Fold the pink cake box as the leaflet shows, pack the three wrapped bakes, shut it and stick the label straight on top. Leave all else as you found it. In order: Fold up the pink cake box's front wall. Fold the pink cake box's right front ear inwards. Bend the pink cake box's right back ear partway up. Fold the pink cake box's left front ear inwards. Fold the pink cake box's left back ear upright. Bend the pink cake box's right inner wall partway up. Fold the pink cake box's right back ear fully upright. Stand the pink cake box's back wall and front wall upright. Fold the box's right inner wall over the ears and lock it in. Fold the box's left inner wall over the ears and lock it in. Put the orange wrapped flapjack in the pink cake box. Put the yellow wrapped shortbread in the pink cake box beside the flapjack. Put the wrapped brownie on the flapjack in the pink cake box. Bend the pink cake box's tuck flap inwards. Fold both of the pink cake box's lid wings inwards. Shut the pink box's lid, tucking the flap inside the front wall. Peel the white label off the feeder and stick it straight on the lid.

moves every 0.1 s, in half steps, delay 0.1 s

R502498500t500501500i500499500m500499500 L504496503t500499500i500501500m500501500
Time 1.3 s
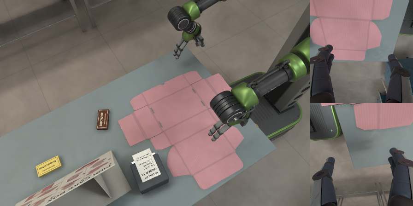C561 R535726446500600500409500458126t500425646i512574647m488574647e592639473 L562709333500600500591500542126t500575645i512426647m488426647e618620362

R511494493494510511500t500509500i500491500m500491500 L497494508500492500500t500491500i500509500m500509500
R527488479486526526500t500512500i500488500m500488500 L483488518500480502500t500488500i500512500m500512500
R543484467479540540500t500511500i500489500m500489500 L472484527500468502500t500489500i500511500m500511500
R554476457476552541500t500510499i500490499m500490499 L465482534502458502500t500489500i500511500m500511500
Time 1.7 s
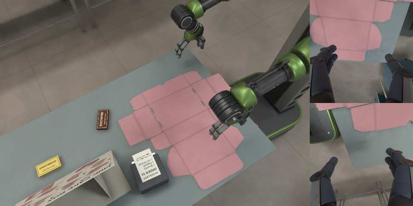C561 R536725444492600497407492465112t500435646i512564647m488564647e596642475 L560708335500600500588500548113t500566646i512436647m488436647e617619362

R564468446482562526500t500511500i500489500m500489500 L458478543501448504500t500489500i500511500m500511500
R569464435489568507500t500511500i500489500m500489500 L453476550501440504500t500489500i500511500m500511500
R573462425497570490500t500503500i500498500m500498500 L454480558501434504500t500499500i500501500m500501500
R573462423504566482500t500511500i500492500m500492500 L456482561501432504500t500490500i500507500m500507500
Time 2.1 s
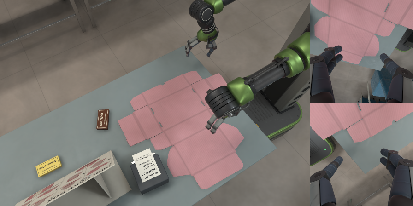C561 R545720434477597494403477499088t500447646i512552647m488552647e614649482 L553705341498600500571501571088t500553646i512448647m488448647e615616362

R575462421508564483500t500504500i500497500m500497500 L463486564503432504500t500496500i500504500m500504500
R577462423510562487500t500510500i500492500m500492500 L469486566503432506500t500491500i500507500m500507500
R578462428504566497500t500499500i500499500m500499500 L478488572503430506500t500500499i500501500m500501500
R583464436501568504500 L484490575501430506500
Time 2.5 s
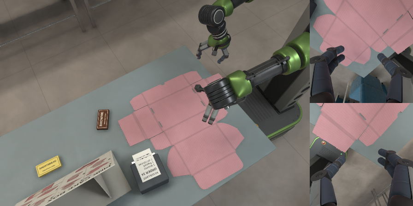C561 R557715422484599505407484532075t500454646i512546647m488546647e616649479 L547703351496600500540502592077t500547646i512453647m488453647e618622367

R584464447499570510500i500502500m500502500 L489492579501430504500
R586464457498572512500 L495494582501430504500t500501500
R589464469498572512500 L499498585503430504500
R591466482498570512500 L505500587503430506500
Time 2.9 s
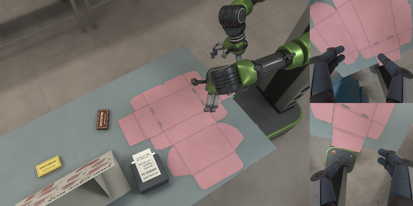C561 R570709413482598513427479565079t500452646i512547647m488547647e623650482 L545702364494600498501502600080t500549645i512452647m488452647e627632375

R596466495498570512500 L510504588503430506500
R587470501498562512500 L515504581503436504500
R560480504499542508500 L513502556501456504500
L508500529502478502500
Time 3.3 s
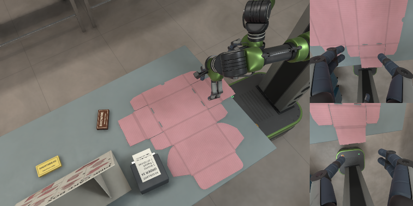C561 R584704412481596519457475587079t500451646i512548647m488548647e631652489 L546703377492600497465500594080t500549645i512452647m488452647e639641383

R510496501
hold
hold
hold
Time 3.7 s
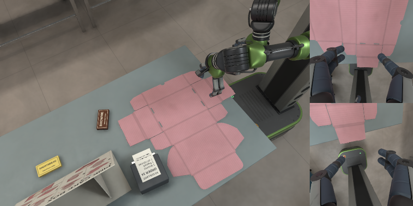C561 R586703412482596520463474589079t500451646i512548647m488548647e633652491 L546703379492600497459500591080t500549645i512452647m488452647e642643385

hold
hold
R505498505 L506496503
hold
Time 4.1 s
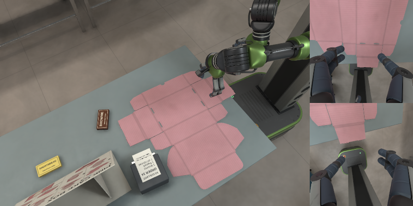C561 R586703412482596520462474589079t500451646i512548647m488548647e633652491 L546703379492600497459500591080t500549645i512452647m488452647e642643385

hold
L502498500
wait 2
B500499501
B501494505
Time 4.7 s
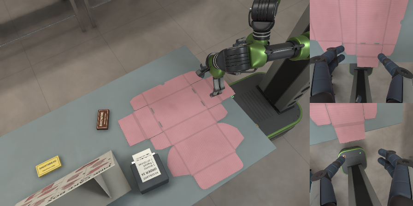C561 R587703412482596520462474589079t500451646i512548647m488548647e633652492 L547703379492600497459500591080t500549645i512452647m488452647e643643385

B503484513
B505471522
B507460530
B509452536
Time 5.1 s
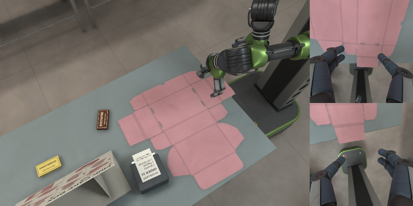C561 R585703413481596520459474588079t500451646i512548647m488548647e628652495 L547703378492600497456499590080t500549645i512452647m488452647e641643389

L497498510498500500500 B510445542
B511439546
B512436549
B513436550
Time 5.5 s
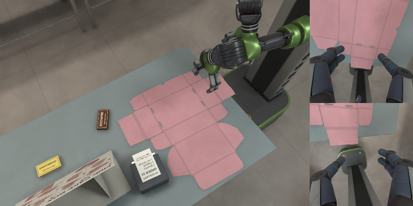C561 R576703422479596517449474582079t500451646i512548647m488548647e610652508 L542703383492600495446500584080t500549645i512452647m488452647e635643404

B513437550
B513439548
B511444543
B509451538
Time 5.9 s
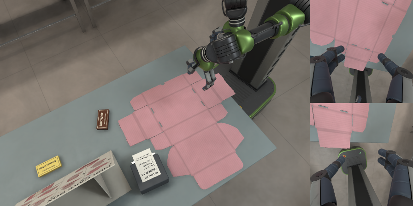C561 R565703429477596514438474574079t500451646i512548647m488548647e586652519 L536703386493600494434500575080t500549645i512452647m488452647e626643420

B507460531
B505470524
B503481515
B501491507
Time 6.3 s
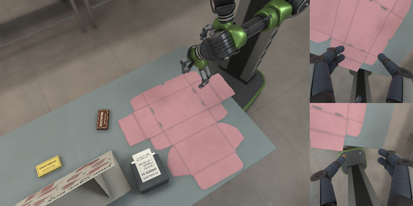C561 R556703434476596511431475568079t500451646i512548647m488548647e569652524 L532703388494600493427500569080t500549645i512452647m488452647e619643430

B500493505
B499486511
B498474520
L495498507 B497462529
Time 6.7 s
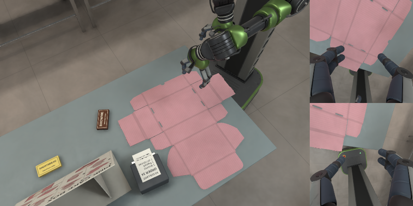C561 R556703434475596511430474566079t500451646i512548647m488548647e565652526 L533703387494600494426500567080t500549645i512452647m488452647e618643432

B497452536
B497445541
B497440545
B497437548
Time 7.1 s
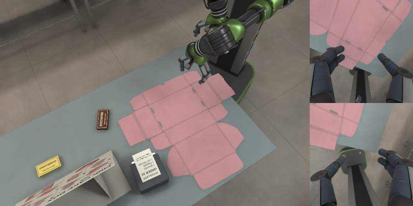C561 R549703442474596508423474559079t500451646i512548647m488548647e550652534 L531703393495600493419500559080t500549645i512452647m488452647e611643445

B497435550
B497436550
B497439547
B497444543
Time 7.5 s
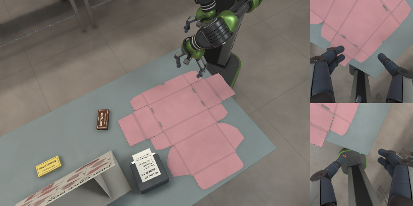C561 R540703450473596505416474547079t500451646i512548647m488548647e527652541 L529703399496600492412500547080t500549645i512452647m488452647e600643463

B497450538
B497458532
B498468525
B499479517
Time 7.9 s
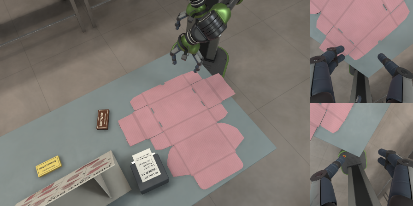C561 R530703456473596501411475537079t500451646i512548647m488548647e509652545 L525703405497600492407500537080t500549645i512452647m488452647e590643475

B499490508
B500494505
B500488510
B501476519
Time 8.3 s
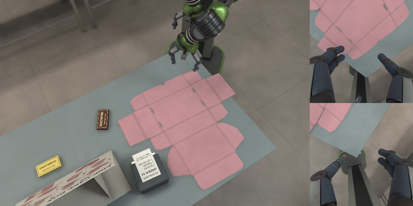C561 R528703457473596501410474534079t500451646i512548647m488548647e503652545 L525703405497600492406500534080t500549645i512452647m488452647e587643479

B502464528
B504454535
B504446541
B505440546
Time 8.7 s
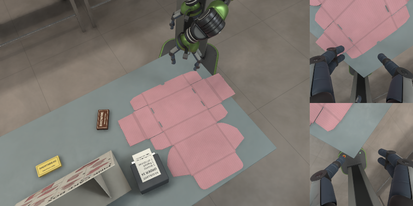C561 R523703458473596498407474527079t500451646i512548647m488548647e490652545 L524703406497600491404500526080t500549645i512452647m488452647e579643484

B505437549
B506436551
B506437551
B506439549
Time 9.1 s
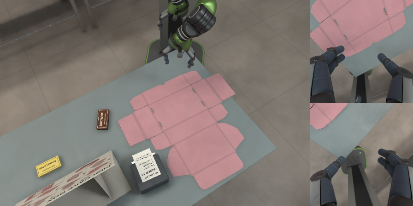C561 R510703459474596495404474514079t500451646i512548647m488548647e466652540 L517703408499600491401500513080t500549645i512452647m488452647e562643493

B504443545
B504449540
B503458534
B502467526
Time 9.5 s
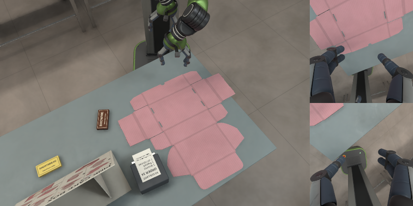C561 R498703458475596491403475501079t500451646i512548647m488548647e445652533 L513703409500600491400500499080t500549645i512452647m488452647e546643499

B501478518
B501489509
B503494506
B508490511
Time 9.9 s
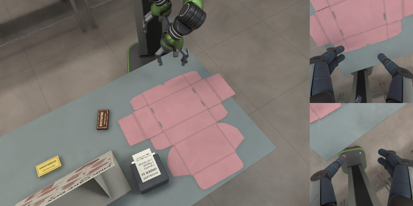C561 R494703457475596490403475496079t500451646i512548647m488548647e436652528 L511703409501600491400500493080t500549645i512452647m488452647e539643501

B516480523
B525469534
B532460542
B538454549
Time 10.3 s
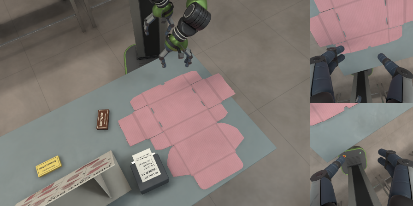C561 R495703453475596488404474490079t500451646i512548647m488548647e431652519 L515702405500600491401499487080t500549645i512452647m488452647e536643497

B541451554
B543450557
B542451557
B541453554
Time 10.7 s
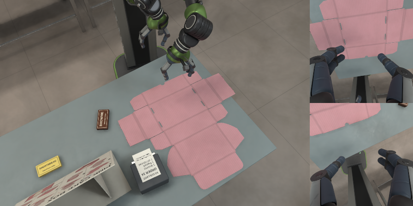C561 R490703434478596485406475475079t500451646i512548647m488548647e419652492 L517703390503600492404500473080t500549645i512452647m488452647e526643486

R503498506 B537457549
B531463542
B524470534
B517479524
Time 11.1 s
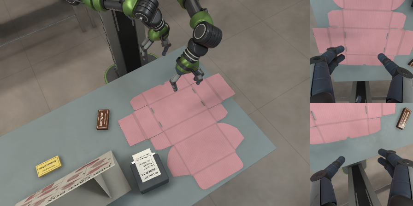C561 R492703418480596482411475462079t500451646i512548647m488548647e412652465 L525703379504600492409500459080t500549645i512452647m488452647e519643475

B509489512
hold
hold
hold
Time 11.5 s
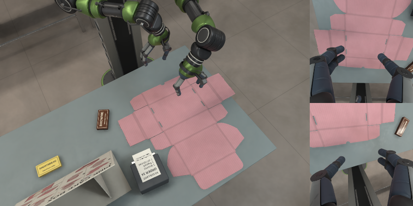C561 R492703414481596481413475458079t500451646i512548647m488548647e411652457 L527703375504600492411500455080t500549645i512452647m488452647e517643472

hold
hold
hold
hold
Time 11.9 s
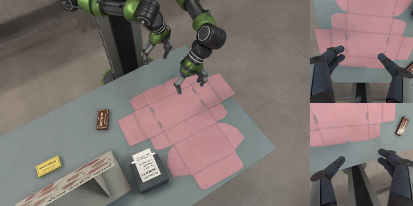C561 R493703415481596481413474458079t500451646i512548647m488548647e411652457 L528703377504600492411500455080t500549645i512452647m488452647e517643472

hold
hold
hold
hold
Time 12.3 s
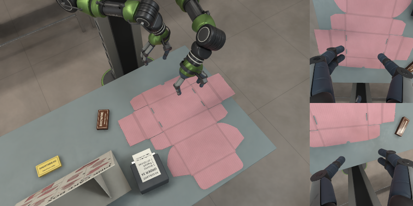C561 R493703414481596481413474458079t500451646i512548647m488548647e411652457 L528703376504600492411500455080t500549645i512452647m488452647e517643472

hold
hold
R498504502 L498504502
R498516502e502518500 L498516502e500516498
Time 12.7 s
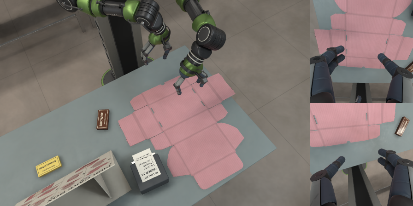C561 R493703414481596481413474458079t500451646i512548647m488548647e411652457 L528703376504600492411500455080t500549645i512452647m488452647e517643472

R497536504e502536500 L499534504e500534498
R500554502e502550498 L500554502e500550498
R500564502e502556498 L500564502e500554498
R500564500e502556498 L500564500e501554496
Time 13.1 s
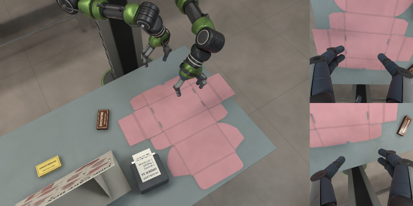C561 R493708414481596481413474458079t500451646i512548647m488548647e411656457 L528708376504600492411500455080t500549645i512452647m488452647e517647472

R500558500e502556500 L498558502e500554498
R500554502e502556500 L498554502e500554498
R498552502e502556500 L498552502e500554498
R498544502e502556498 L500544502e500556498
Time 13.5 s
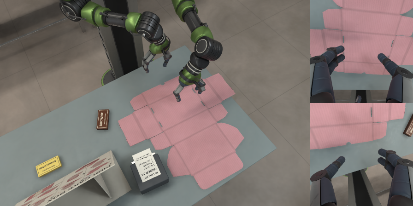C561 R493718414481596481413474458079t500451646i512548647m488548647e411665457 L528718376504600492411500455080t500549645i512452647m488452647e517656471

R498530502e502544498 L500528502e500544498
hold
hold
R500500502
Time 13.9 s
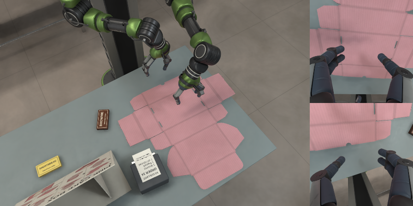C561 R493724414481596481413474458079t500451646i512548647m488548647e411672457 L528723376504600492411500455080t500549645i512452647m488452647e517664472

hold
hold
hold
R504526501498500516500 L502526498502500502500
R508554499494500529500 L504554497506500503500
